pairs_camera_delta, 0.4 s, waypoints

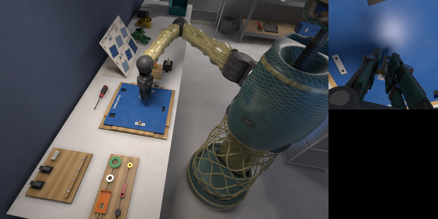R -112 -82 1073, -6 64 76, -66 55 -51, 19. Base. Camera 873, 5 -64 -77

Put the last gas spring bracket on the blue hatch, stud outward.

position x=+58 y=-50 z=+53 rotation rx=+2.0 ry=-18.5 rz=-22.6 grip=-19 | base forward=+0 left=+0 turn_left=+0.0
